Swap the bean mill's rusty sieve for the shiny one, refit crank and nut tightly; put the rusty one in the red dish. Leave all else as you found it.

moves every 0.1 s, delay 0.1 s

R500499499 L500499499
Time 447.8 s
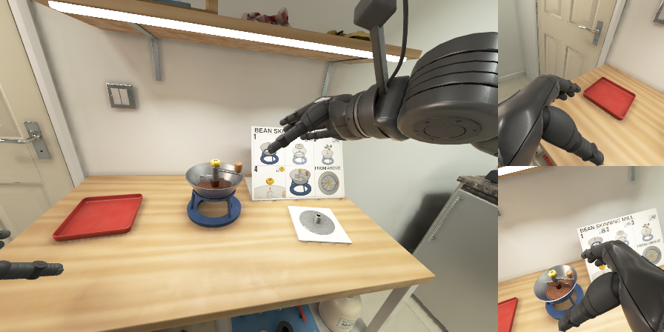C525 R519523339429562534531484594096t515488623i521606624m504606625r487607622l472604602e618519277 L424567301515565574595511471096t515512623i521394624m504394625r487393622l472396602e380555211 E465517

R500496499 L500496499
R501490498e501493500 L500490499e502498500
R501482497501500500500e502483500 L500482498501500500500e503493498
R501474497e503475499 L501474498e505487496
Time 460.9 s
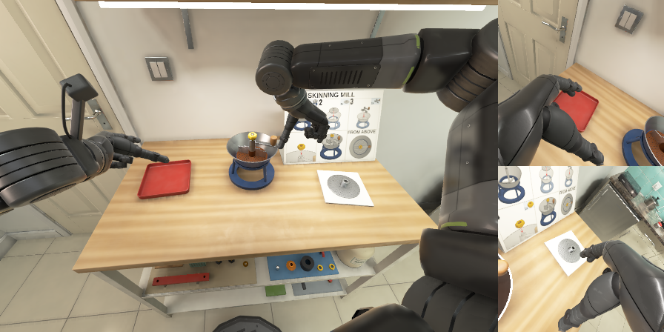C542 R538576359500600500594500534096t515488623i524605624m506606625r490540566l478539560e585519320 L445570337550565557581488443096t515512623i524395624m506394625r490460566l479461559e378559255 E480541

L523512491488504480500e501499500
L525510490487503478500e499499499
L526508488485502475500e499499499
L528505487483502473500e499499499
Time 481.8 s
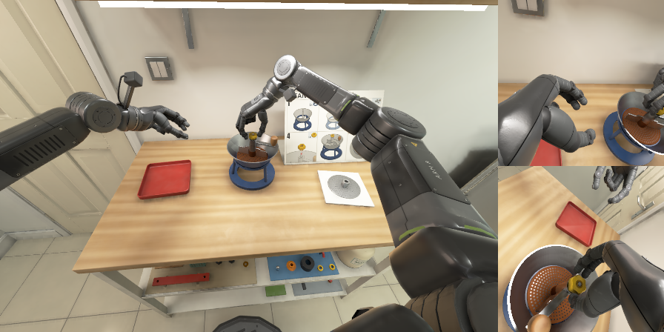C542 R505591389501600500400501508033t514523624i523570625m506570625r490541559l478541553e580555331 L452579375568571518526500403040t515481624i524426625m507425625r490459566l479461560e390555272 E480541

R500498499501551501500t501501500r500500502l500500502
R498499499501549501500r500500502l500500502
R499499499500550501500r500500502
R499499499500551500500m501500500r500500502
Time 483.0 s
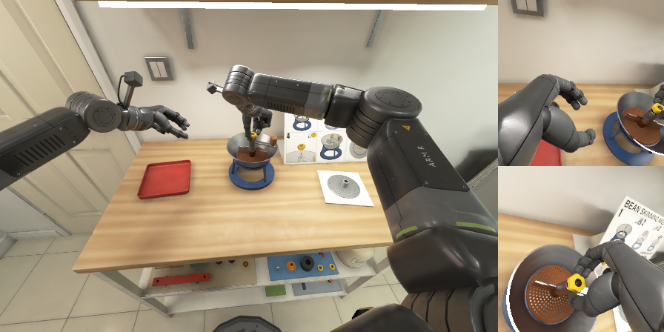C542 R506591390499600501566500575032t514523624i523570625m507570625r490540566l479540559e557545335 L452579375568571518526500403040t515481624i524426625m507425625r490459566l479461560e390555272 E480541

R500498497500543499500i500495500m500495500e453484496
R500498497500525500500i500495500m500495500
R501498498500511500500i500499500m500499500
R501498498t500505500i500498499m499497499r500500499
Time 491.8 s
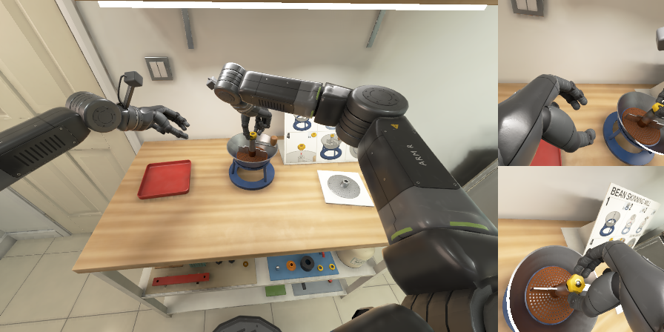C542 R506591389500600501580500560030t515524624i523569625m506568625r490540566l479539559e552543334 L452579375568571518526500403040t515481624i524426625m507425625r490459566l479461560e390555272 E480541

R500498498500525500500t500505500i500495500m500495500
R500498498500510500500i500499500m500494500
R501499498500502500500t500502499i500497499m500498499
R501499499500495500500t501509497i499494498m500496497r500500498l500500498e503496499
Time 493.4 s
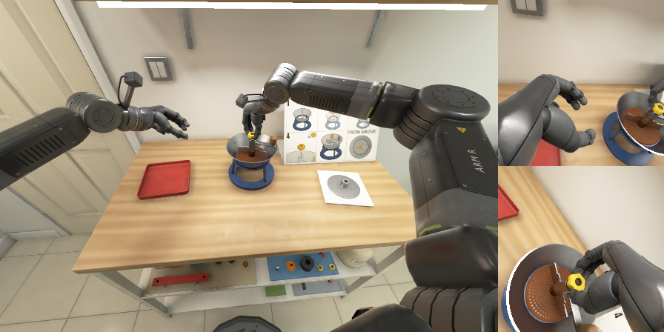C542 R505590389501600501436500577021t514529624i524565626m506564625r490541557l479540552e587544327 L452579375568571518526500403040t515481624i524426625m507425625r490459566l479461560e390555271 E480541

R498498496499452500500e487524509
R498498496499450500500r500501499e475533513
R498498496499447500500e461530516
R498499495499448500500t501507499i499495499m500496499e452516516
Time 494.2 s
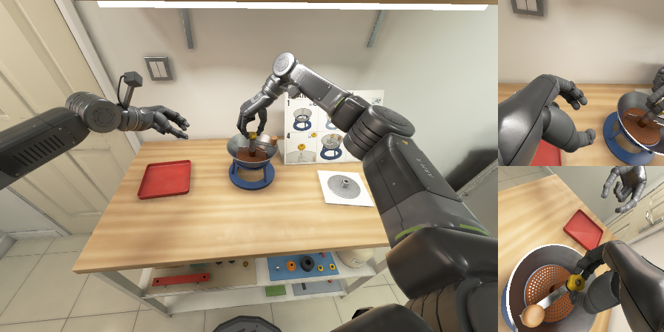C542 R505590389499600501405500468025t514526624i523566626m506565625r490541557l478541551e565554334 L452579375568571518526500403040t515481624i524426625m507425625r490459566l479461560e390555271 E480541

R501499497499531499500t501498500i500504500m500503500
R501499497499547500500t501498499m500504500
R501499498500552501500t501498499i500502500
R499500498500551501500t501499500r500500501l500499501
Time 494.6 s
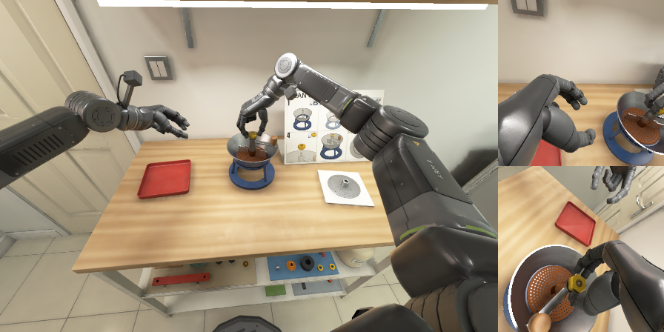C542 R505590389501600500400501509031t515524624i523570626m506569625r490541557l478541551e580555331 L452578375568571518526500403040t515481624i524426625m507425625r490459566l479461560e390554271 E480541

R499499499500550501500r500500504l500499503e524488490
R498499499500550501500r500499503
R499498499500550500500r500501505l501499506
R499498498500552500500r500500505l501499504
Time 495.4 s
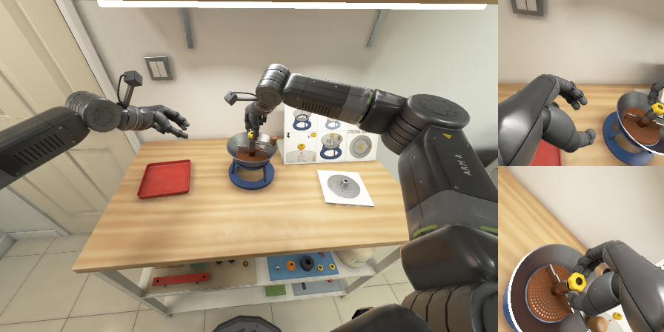C542 R505590389500600500491500600032t515523624i524570626m506570625r490540565l478539558e578546331 L452578375568571518526500403040t515481624i524426625m507425625r490459566l479461560e390555272 E480541

R500499499500563499500l500500501
R500499498500562499500e441495509
R500499497499560499500t500503500i500495500m500496500e440490505
R500499497499554499500t500505500i500494500m500495500e444483499 Le500499500
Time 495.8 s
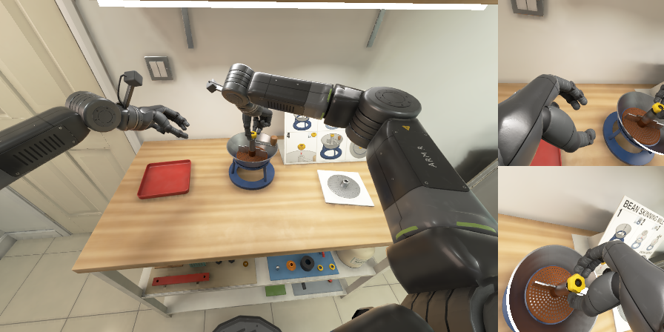C542 R506590390499600501567500575032t515523624i523570626m506570625r490540566l478539559e557544335 L452579375568571518526500403040t515481624i524426625m507425625r490459566l479461560e390555272 E480541

R500499497499543499500i500493500m500495500e454485495
R500498497500526500500t500504500i500498499m500495500
R500497498t500501500i500497499m500499500
Rt501507498i499494498m500497498r500500499l501500499
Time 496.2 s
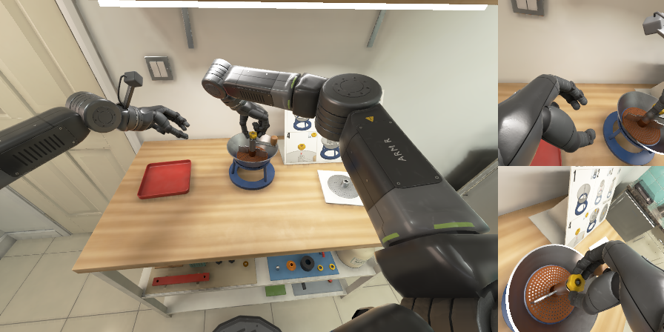C542 R506590389500600500594500534024t515527625i524566626m506565626r490540566l478539559e546540334 L452579375568571518526500403040t515481624i524426625m507425625r490459566l479461560e390554272 E480541

R501498499500495500500t501512497i499491498m500495497r500500497l501500497e502495499
R500498499500475500500e520485498
R500498499500454500500r500500497
R500498499500441500500t502511497i499491498r500500497l501500498
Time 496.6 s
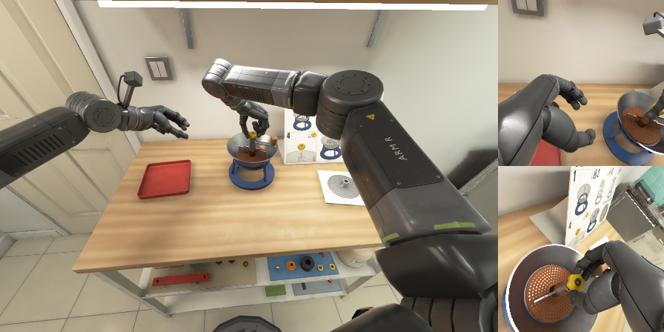C542 R506590389500600500586500551021t514528624i524565626m506564625r490540563l479539557e553536333 L452579375568571518526500403040t515481624i524426625m507425625r490459566l479461560e390554271 E480541

R500499499500438500500l501500498
R499498499500438500500r500500497l500500498
R499498498500439500500r500500497l500500498e553508490
R498499498500440500500t502512497m500495499l500500498
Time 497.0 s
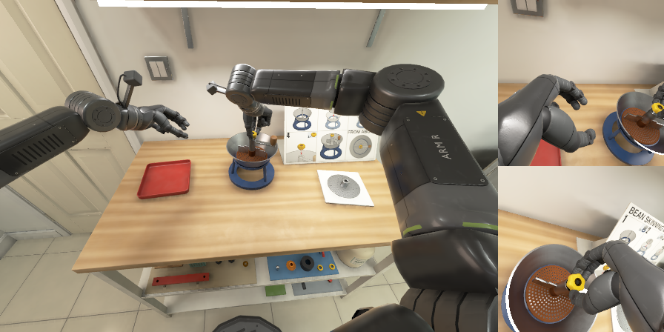C542 R505590389501600500522500598021t515528624i525565626m506564625r490540560l479539554e574537331 L452578375568571518526500403040t515481624i524426625m507425625r490459566l479461560e390554272 E480541

R498498497500441500500t502514496i498489496m500494498r500501498l500501498
R498498497500445501500t503516495i498488496m500493497e528513492
R498499497499450501500m500493497r500501498l500501499
R498498497499452501500t503515496r499501499l500501499
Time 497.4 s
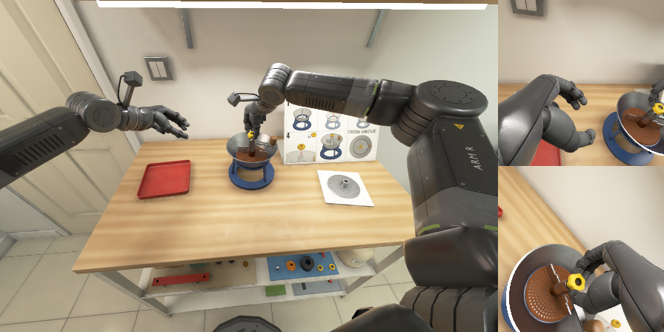C542 R505590389501600501449500586020t514529624i525565626m506564625r490540558l479540552e586542327 L452579375568571518526500403040t515481624i524426625m507425625r490459566l479461560e390554271 E480541

R498498496499452500500
R498498496500452500500e490524507
R498498496499451500500t504515496r500502499l500501499e475533513
R498498496499447500500t504514496r500501499e462528516
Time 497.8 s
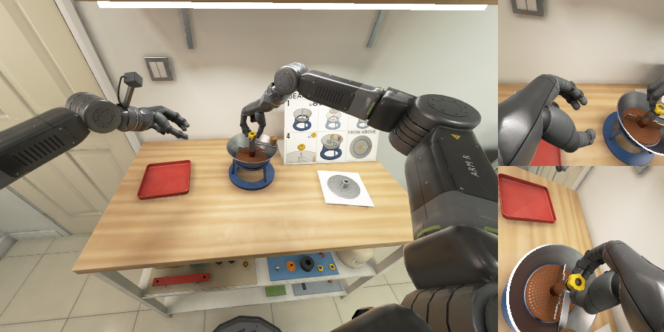C542 R505590389501600502408500539020t514529624i525565626m506564625r490541557l478541551e583551329 L452579375568571518526500403040t515481624i524426625m507425625r490459566l479461560e390554271 E480541

R499499495498448500500t502507498i499495499m500497499
R499499495498452500500t499500500i500501500m500501500r500499501l500499501
R499498494498465500500t500499500r500499501
Rt500499500i500502500m500502500
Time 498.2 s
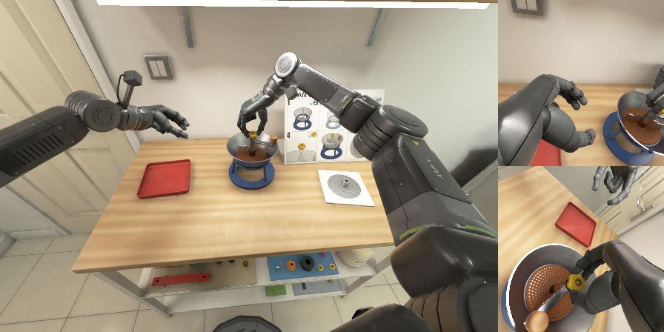C542 R505590389500600501403500476023t513527624i525566626m506565625r490542557l478542551e567554334 L452578374568571518526500403040t515481624i524426625m507425625r490459566l479461560e390554271 E480541

Rt501499500i500502500m500502500
R501499496499499499500t501498500i500504500m500503500
Rt501497500m500503500
Rm500503500
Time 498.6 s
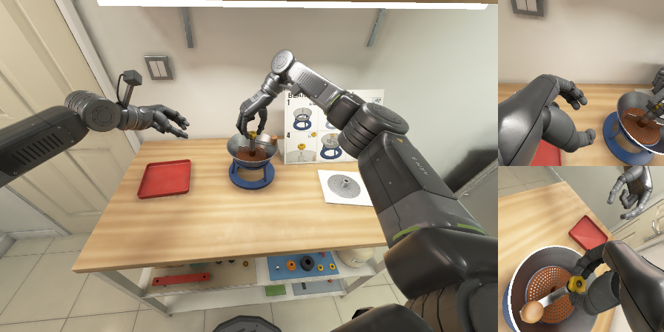C542 R505589389500600501406500466029t514525624i525569626m506568625r490541557l478541552e565554335 L452578375568571518526500403040t515481624i524426625m507425625r490459566l479461560e390554271 E480541

Rt500499500i500502500m500501500r500500501
Rt501500500r500498503l500500503
R500499499500513500500i499500500r500499506
R500499499500532500500r500500504l501499503
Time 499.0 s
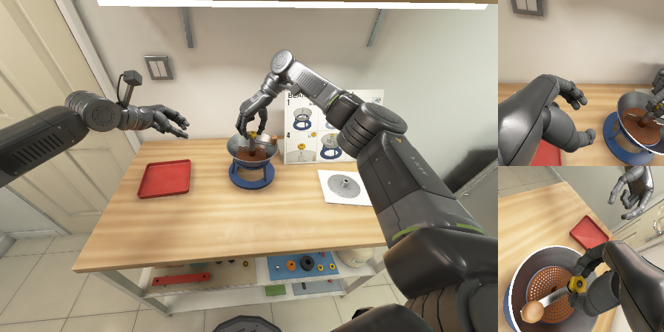C542 R505590389501600500406501467033t514523624i525571626m506570625r490540559l478541553e566554335 L452578375568571518526500403040t515481624i524426625m507425625r490459566l479461560e390554271 E480541

R500499499500547500500r500500503l501497504e549500488
R500499498500551501500r500500502l501498504
R499498498501551501500m500501500r500500502l501499504
R499498499501550501500r500500502l501500502
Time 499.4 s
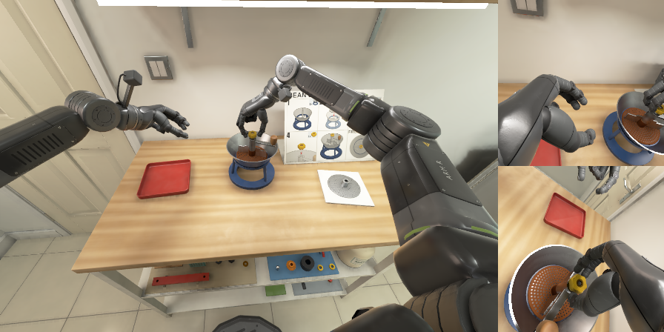C542 R505590389501600500403501526032t515523624i524570626m506570625r490540564l479539558e583553330 L452578375568571518526500403040t515481624i524426625m507425625r490459566l479461560e390554272 E480541

R498498499501550501500r500500502
R499499499500550501500
R499499499500551501500
R500499499500554500500
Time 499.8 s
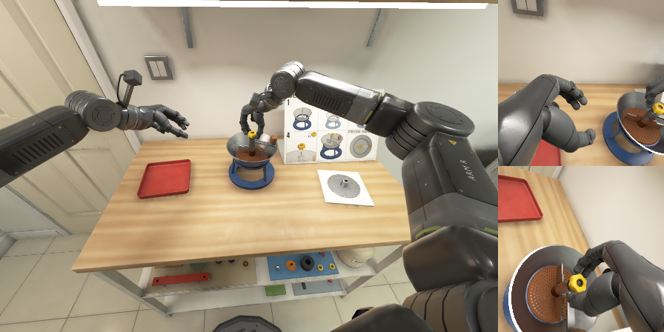C542 R505590389500600500440500580032t515523624i524570626m506571625r490540566l479538559e586549329 L452578375568571518526500403040t515481624i524426625m507425625r490459566l479461560e390554272 E480541

R499498500501558500500
R499498500501560500500
R499498499500561500500
R500499498500562500500e444494512
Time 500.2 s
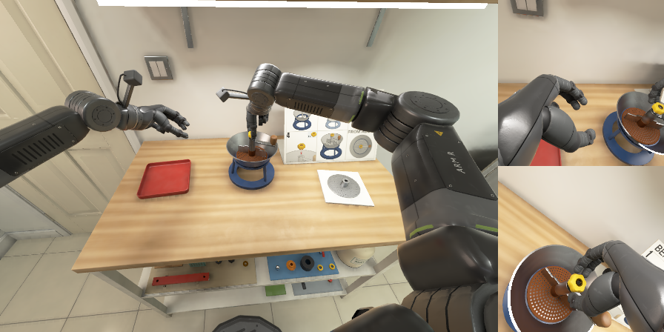C542 R505590390499600500511500599032t515523624i524570626m506571625r490540566l479539559e573546333 L452578375568571518526500403040t515481624i524426625m507425625r490459566l479461560e390554272 E480541

R501499498500562499500
R501499498499560499500t500503500i500495500m500497500e440489504 Le501499501
R500500497499553499500t500505500i500494500m500495500e443485499
R500498497500543499500i500493499e452483496
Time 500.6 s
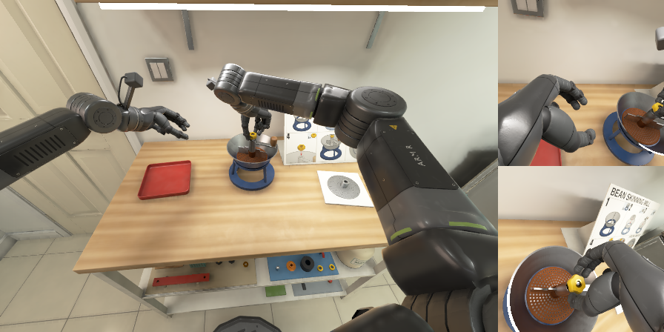C542 R505591390499600500580500561029t515525624i524568626m506569625r490540566l479539559e552543335 L452579375568571518526500403040t515481624i524426625m507425625r490459566l479461560e390554272 E480541

R500497497500525499500t500504500i500498499m500495500
R501498498500510500500t501501500i500497500m500499500
R501498498t502506499i499495499m500497499r500501499l500501499
R501499499500495500500t502511497i499492498m500495498r500500497l500500498e502495499
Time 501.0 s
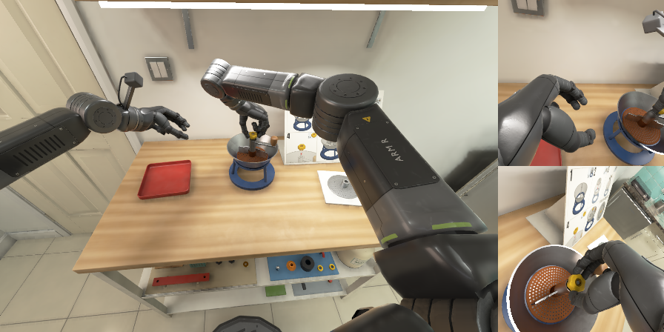C542 R506590389500600501594499534025t514527625i524566626m506566626r490540566l479539559e545540334 L452579375568571518526500403040t515481624i524426625m507425625r490459566l479461560e390554272 E480541

R500499499500475500500i499493498l501500497e521486498
R500498500500454500500t501512497i499492498m500495498r500500497l501500497
R500499499499441500500r500500497
R500499499499439500500t502510498m500496499r500500497l500500497
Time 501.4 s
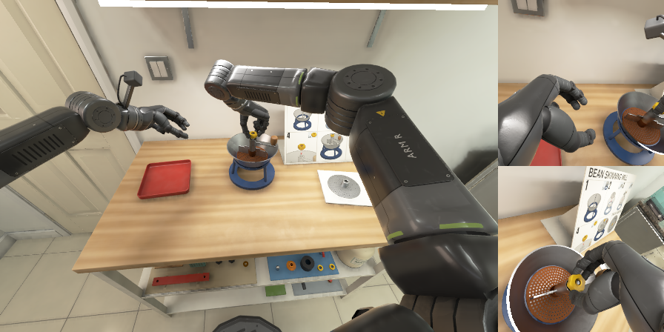C542 R506590389501600501574499567022t514528624i524565626m506565625r490540562l480539556e559535333 L452578375568571518526500403040t515481624i524426625m507425625r490459566l479461560e390554272 E480541

R500499499500439500500t502509498i499493498m500497499r500500497
R499498499500439501500t502510498l500500498e553507490
R499499498500439500500m500496498r500501497l500501498
R498498498500441500500t502513497i498492498m500495498
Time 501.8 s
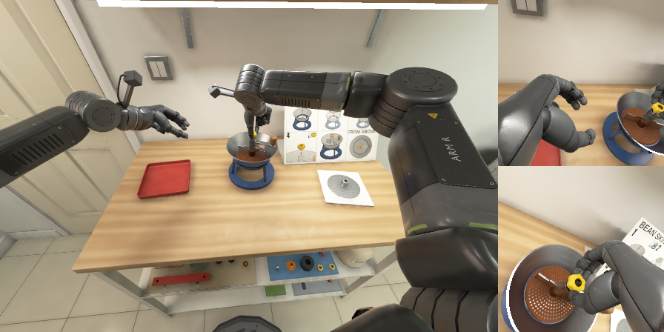C542 R505590390501600500502500600022t515528624i524565626m506565625r490540559l479539553e579538330 L452578375568571518526500403040t515481624i524426625m507425625r490459566l479461560e390554272 E480541

R498499498500446501500i498491497
R498499498500450501500r499501499l500501499e518514495
R499498497500452501500
R499498497500452500500
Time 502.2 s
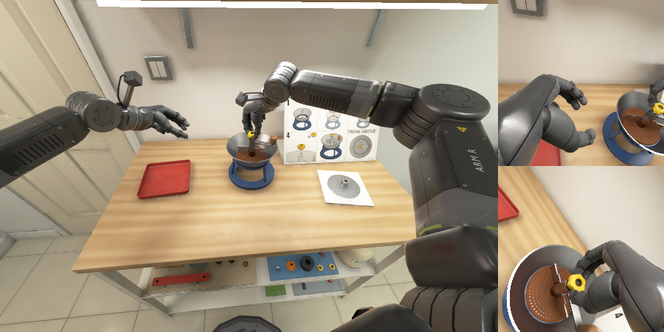C542 R505590389500600500436500577022t514528624i524565625m506565625r490541557l479540552e586544327 L452579375568571518526500403040t515481624i524426625m507425625r490459566l479461560e390554271 E480541

R498498497500452500500i499491498r500502499l500501499e487524509
R498498497500450500500e474532514
R499498497500447500500
R499499496500448500500t501506499i499496499m500498499r500499500
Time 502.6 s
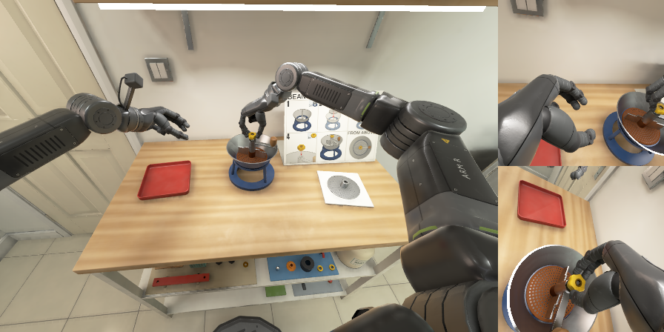C542 R505590390500600501403500523022t514528624i524565626m506565625r490543556l478542551e579554331 L452579375568571518526500403040t515481624i524426625m507425625r490459566l479461560e390555271 E480541

R499499496500452499500t499500500i500500499m500501500l500499501
R499499496500466500500t500499500i500501500
Rt501499500i500502500m500502500
R501499498500507499500t501499499i500503500m500502500
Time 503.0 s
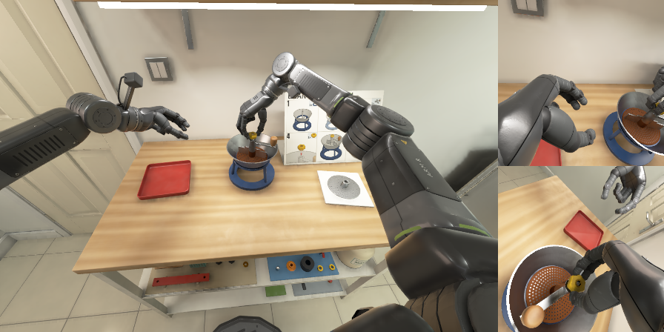C542 R505590389499600501405499468026t513525625i524566626m506566625r490542556l478541551e565554335 L452579375568571518526500403040t515481624i524426625m507425625r490459566l479461560e390554271 E480541

R501499499500531499500t501498500i500504500m500504500
R501500499500546499500t501498499m500503500
R501499498500552500500i500502500e545498487
R500498499500551501500t500499500i500501500r500499502l501500502
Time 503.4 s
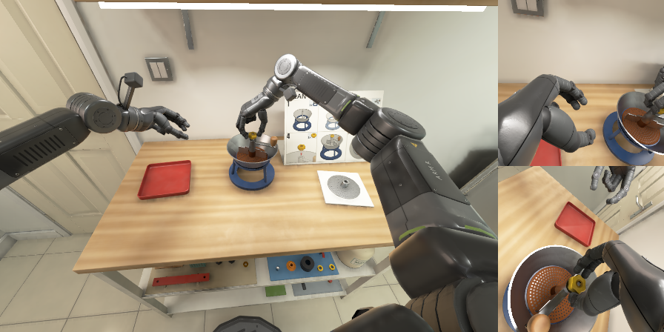C542 R505590389501600500400501508032t514523624i524569626m506570625r490542556l478541552e579555331 L452579375568571518526500403040t515481624i524426625m507425625r490459566l479461560e390554272 E480541

R499498499501551501500r500499504l501500503
R499499499501549501500t501501500l501499503e515485493
R499499499500550501500t501501500r500499506l501499505
R500498499500551501500l500499504e494492502
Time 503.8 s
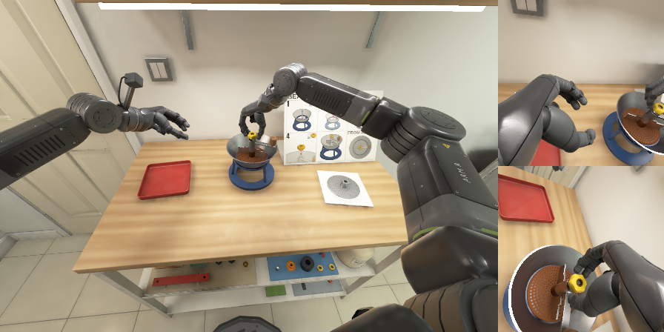C542 R505590390501600500427500569032t515523624i524570626m506570625r490541560l479540555e587550329 L452579375568571518526500403040t515481624i524426625m507425625r490459566l479461560e390554272 E480541

R499498499500554500500r500500504l500499504
R499498499500557500500r500500502l500500502
R499498499500561500500r500500502e461487512
R500499498500562499500
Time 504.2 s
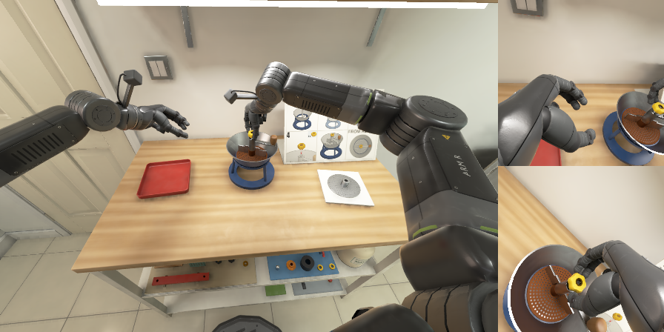C542 R505589389499600500491500600032t515523624i524570626m506570625r490540565l479539559e578546331 L452578375568571518526500403040t515481624i524426625m507425625r490459566l479461560e390554272 E480541

R500498499500563499500
R500499498500562499500e441498509
R500500497500560499500t500503500i500496500m500497500e440491504 Le501500501
R500500496499554499500t500500501i500494500m500496500e443485499
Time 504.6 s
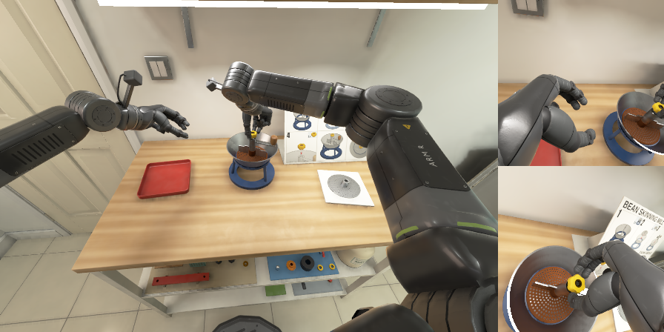C542 R506589390499600501567500575032t515523624i524570626m506570625r490540566l479539559e557544335 L452578375568571518526500403040t515481624i524426625m507425625r490459566l479461560e390554272 E480541

R500499497499543499500t500499500m500496500e453484495
R500497498500525500500i500499500m500496500
R500498498500510500500m500495500
Rt500505499i499496499m500499499
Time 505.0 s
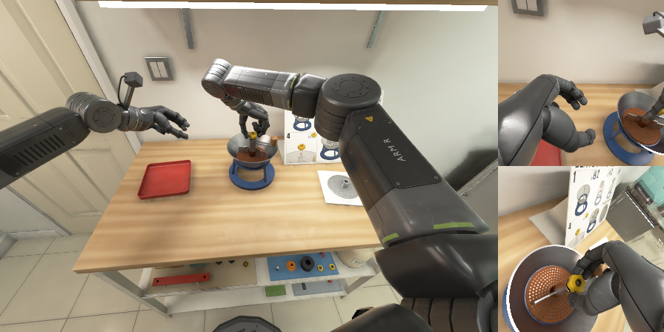C542 R506590389500600501594500534029t515523624i524566626m506566626r490540566l479539559e546540333 L452579375568571518526500403040t515481624i524426625m507425625r490459566l479461560e390554271 E480541

R500499498500495500500t501511498i499494498m500497498r500501498l500500498e501494499
R500499499500475500500t501515497i499492498m500495497r500500497l501500497e521485498
R500499499500454500500t501510498i499493498m500496498r500500497
R500499499500441500500t501506499i499494499m500497499r500500497l501501497
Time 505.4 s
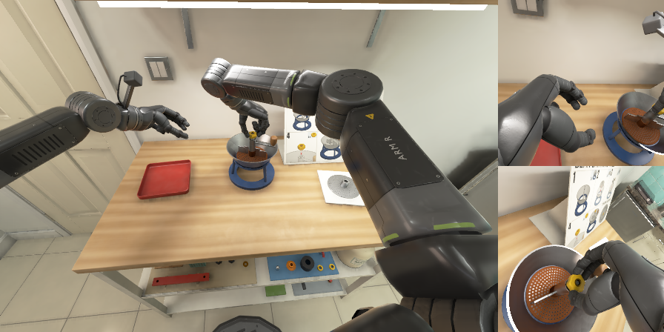C542 R506590389500600500586500551023t515528624i524565625m506565625r490540564l479539557e553536333 L452579375568571518526500403040t515481624i524426625m507425625r490459566l479461560e390554272 E480541

R500499499500439500500t501506499r500500497
R499499499500438500500t501508498i499493498m500496499r500500497l500500498
R499499498499439500500t501509498r500500497l500500498
R499499498500439500500t501510498i499492498m500495499l500500498e547510489
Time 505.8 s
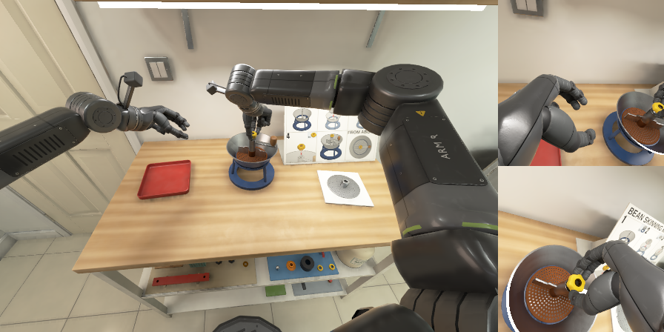C542 R505590390500600500522500598023t515528624i524565625m506565625r490540560l479540554e574538331 L452579375568571518526500403040t515481624i524426625m507425625r490459566l479461560e390554272 E480541

R499499498500442500500m500495498r500501497l500501498
R499499498500446501500l500501498
R499499498500450501500
R499499498499452501500t503510498r499501499l500501499
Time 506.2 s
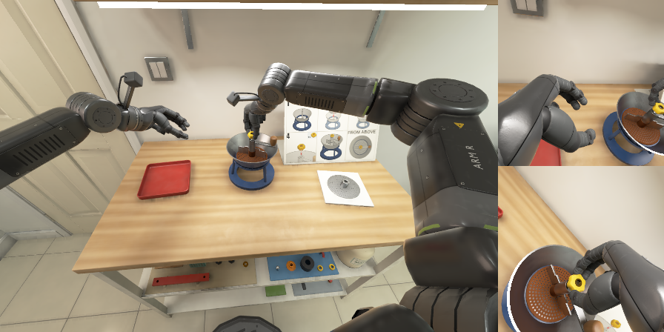C542 R505590390501600500448500586022t514528624i524565626m506565625r490541557l479541552e586543328 L452579375568571518526500403040t515481624i524426625m507425625r490459566l479461560e390554272 E480541

R499499498499453500500
R499499498500453500500
R499499497500450500500r500502499e476530512
R499499497500447500500
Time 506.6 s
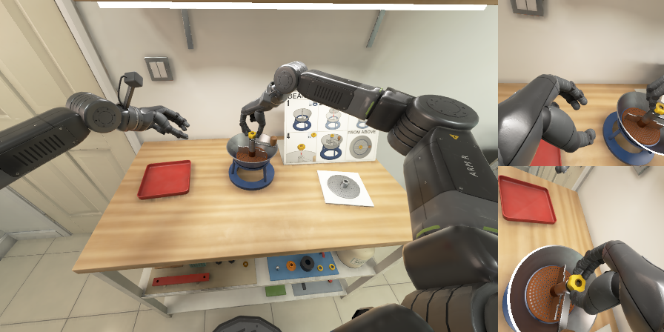C542 R505590390501600501408500539022t514528624i524565626m506565625r490542557l478542551e583551330 L452579375568571518526500403040t515481624i524426625m507425625r490459566l479461560e390554272 E480541

R500500497499448500500
R499500497500453500500
R499499497500466500500t504511497
R500499497
